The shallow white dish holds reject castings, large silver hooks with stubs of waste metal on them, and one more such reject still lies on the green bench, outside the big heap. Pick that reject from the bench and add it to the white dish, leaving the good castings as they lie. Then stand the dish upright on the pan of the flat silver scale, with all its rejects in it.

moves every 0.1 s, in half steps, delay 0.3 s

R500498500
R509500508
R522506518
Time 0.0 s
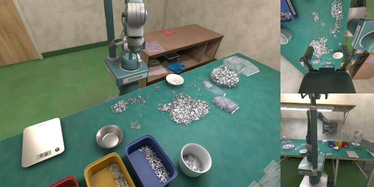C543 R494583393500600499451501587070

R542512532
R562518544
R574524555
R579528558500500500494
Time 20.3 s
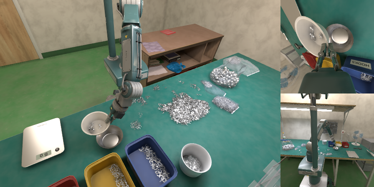C543 R465634351450585488581552527003

R390500482501518503500
R389504483499516502500
R393510485499512502500
R397518486500510500500
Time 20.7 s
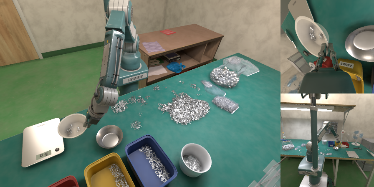C543 R441635345448585495584552517003

R403522487500508500500
R414526489499504502500
R427526490
R442526492
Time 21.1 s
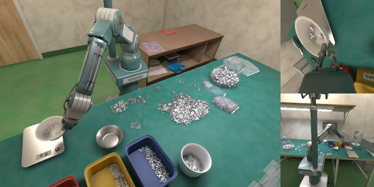C543 R418638341448585500585552509003

R457522493
R470516496
R478510498
hold
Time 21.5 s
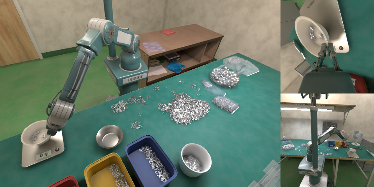C543 R403645339447585500585553508003

hold
hold
R501496503
hold
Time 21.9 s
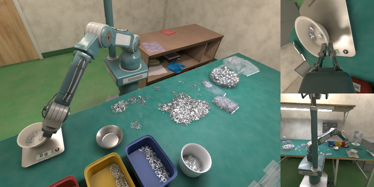C543 R399647338447585500585553508003

R501496505
hold
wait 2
R502496504
R502498508
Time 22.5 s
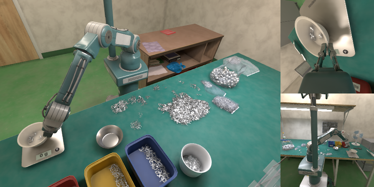C543 R399647338447585500584553508003

R503502511
R503502511
R501502510
R503502511
R503502511
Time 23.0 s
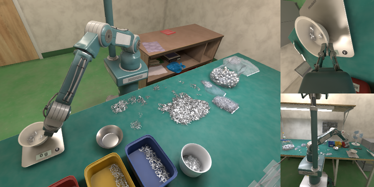C543 R399648339447585500584553508003

R504500509
R503502511
R503502511
R501502510
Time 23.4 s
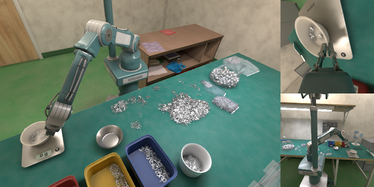C543 R400649341447585500584553508003

R501502510
R501502510
R503504506
R502506504
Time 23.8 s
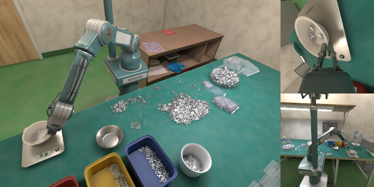C543 R400650343447585500584553508003

R501508503
R501496503
hold
hold
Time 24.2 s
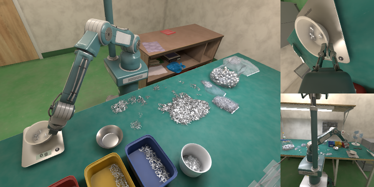C543 R400652344447585500584553508003

hold
hold
hold
R500496500500500500520
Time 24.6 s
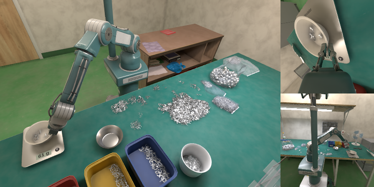C543 R400652344447585500585553508003

hold
R501496503
hold
hold
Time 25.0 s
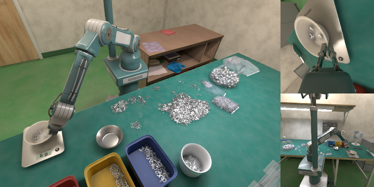C543 R400652344447585500585553508004

R506486501
R515472502
R530448501
R538430502
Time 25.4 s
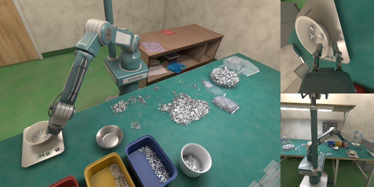C543 R400652344447585500585553508026

R534414501
R521410503
R511416502
R503428502
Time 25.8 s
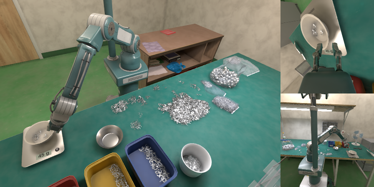C543 R406642344447585500584553508026

R501446503
R501462503
R502478501
hold
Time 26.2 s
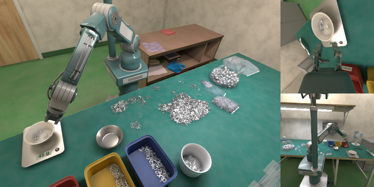C543 R409625344447585500585553508026

R501494503
hold
hold
hold
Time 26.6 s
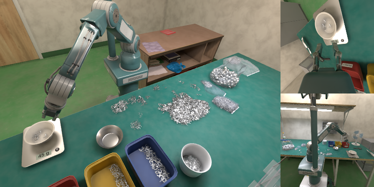C543 R409620344447585500585553508026

hold
hold
hold
hold
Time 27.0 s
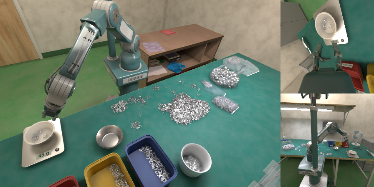C543 R409620344447585500585553508026

hold
hold
hold
hold
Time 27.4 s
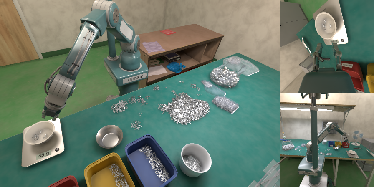C543 R409620344447585500585553508026

done
